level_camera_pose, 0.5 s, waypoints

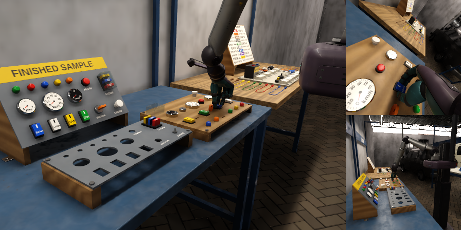R 195 318 1060, 0 100 0, 58 0 82, 20, tips 15 30 124, 23 65 125, 6 65 126, -10 40 66, -21 39 59. Base. Camera 335, 1 33 94, 100 -4 0
R549580515500600500558500582020t500500500i500500500m500500500r500500500l500500500 B500500500

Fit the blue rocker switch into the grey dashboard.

R549580515499600500558500582002t502518494i499491498m500490496r500500498l501500498 B499500500
